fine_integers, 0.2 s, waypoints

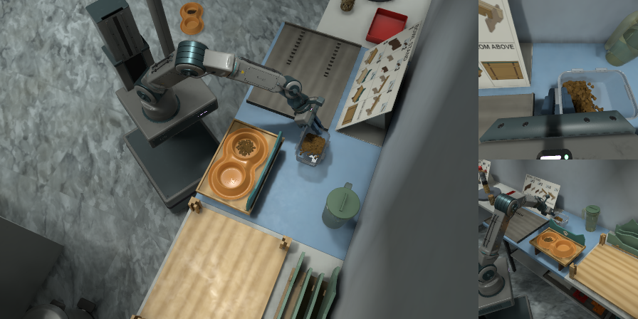R 589 413 121, 60 25 -76, 51 -85 13, 12. Base. Camera 1022 -195 1502, -34 20 -92, 57 82 -4
58918,41339,12071,-27621,-8429,-10586,1189,0,0,0

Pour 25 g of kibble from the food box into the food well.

59154,41354,16460,-27676,-8392,-10549,0,0,2,1
